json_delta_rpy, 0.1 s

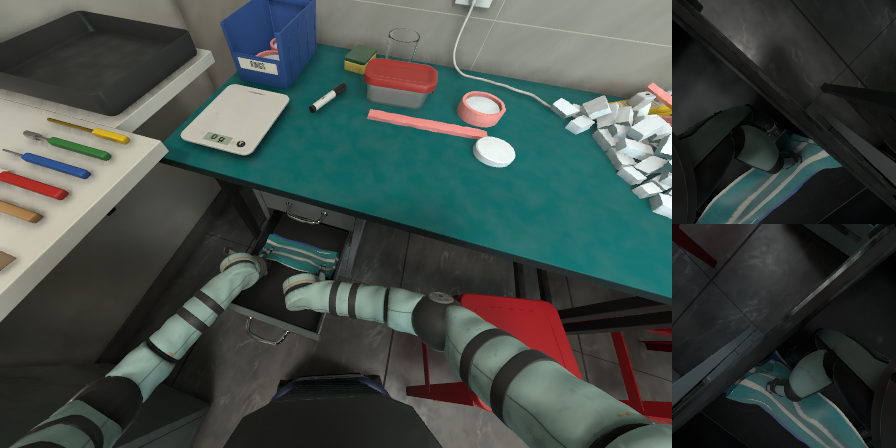R 529 9 408, 85 -29 -44, -42 15 -90, 5, tips 12 23 105, 19 40 105, 3 41 107. L 591 179 408, 85 -30 -44, 41 -15 90, 5, tips 14 -27 105, 19 -44 105, 8 -44 106. Base. Head -3 34. Camera 303 -3 1096, 49 -4 -87, -5 -100 2

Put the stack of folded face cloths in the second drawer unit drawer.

{"right": {"position": {"x": -1.1, "y": 0.3, "z": -1.0}, "rotation": {"roll": 0.2, "pitch": 0.9, "yaw": 0.0}, "grip": 0.00}, "left": {"position": {"x": -1.3, "y": 0.2, "z": -1.1}, "rotation": {"roll": 0.5, "pitch": 1.2, "yaw": 0.0}, "grip": 0.00}}
